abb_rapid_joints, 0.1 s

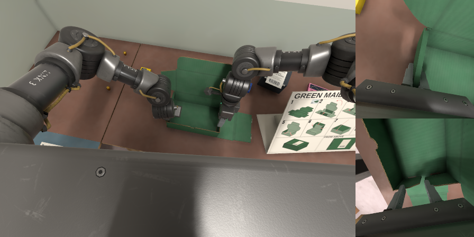R joints 74 23 -107 99 -70 -9 84, 413 -162 79, -15 3 -99, 98 -15 -16, 50. L joints 70 6 -123 95 -49 -47 -15, 469 58 25, 44 -6 -90, -15 -99 0, 10. Torso joints 850. Base. Camera 103 4 743, 41 3 -91, 6 -100 0
T_ROB_R: MoveAbsJ [73.5,23.1,-106.8,98.9,-70.0,-9.3,83.7], vmax, fine, tool0;
T_ROB_R: g_MoveTo 49.6;
T_ROB_L: MoveAbsJ [70.4,6.2,-123.1,94.6,-49.0,-47.5,-15.3], vmax, fine, tool0;
T_ROB_L: g_MoveTo 9.6;
Set_torso [850.4];
Set_base [0.0,0.0,0.0];

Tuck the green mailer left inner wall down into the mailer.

T_ROB_R: MoveAbsJ [73.3,23.1,-107.0,98.3,-69.7,-9.3,83.0], vmax, fine, tool0;
T_ROB_R: g_MoveTo 51.2;
T_ROB_L: MoveAbsJ [69.2,6.2,-125.1,92.9,-44.3,-49.4,-18.6], vmax, fine, tool0;
T_ROB_L: g_MoveTo 8.9;
Set_torso [848.2];
